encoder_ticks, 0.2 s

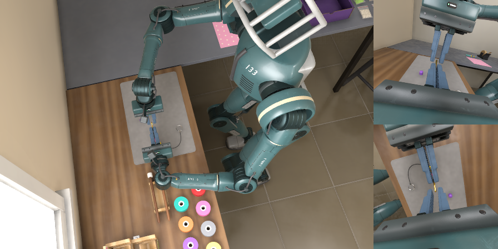R joints 83 15 -86 84 -95 82 -20, 484 16 117, 2 15 -99, 100 -3 1, 13. L joints 27 21 -22 76 -65 76 -86, 486 53 102, -2 -100 -3, -100 2 -1, 3. Torso joints 365. Base. Camera 442 662 1444, -6 -41 -91, -97 24 -4
2990,2214,1066,2999,968,2987,1823,13,2351,2282,1792,2908,1305,2917,1075,3,365,0,0,2048

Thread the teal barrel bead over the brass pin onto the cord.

2985,2238,1075,3017,973,2978,1816,34,2351,2281,1792,2909,1304,2916,1075,0,365,0,0,2048
